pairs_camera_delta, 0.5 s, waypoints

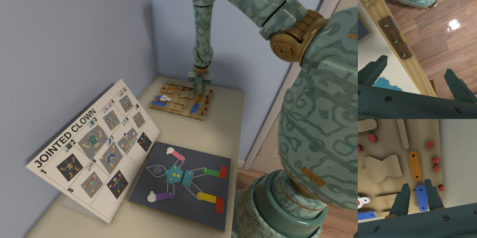R 101 -135 905, -1 72 69, 96 20 -20, 29. L 211 307 298, -1 72 69, 53 59 -61, 110. Base. Camera 603, 1 -72 -69

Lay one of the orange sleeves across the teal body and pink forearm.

R: position x=+7 y=-4 z=+28 rotation rx=-0.2 ry=+2.9 rz=+2.9 | L: position x=+1 y=-1 z=+0 rotation rx=+0.0 ry=+0.0 rz=+0.1 | base forward=+0 left=+0 turn_left=+0.0
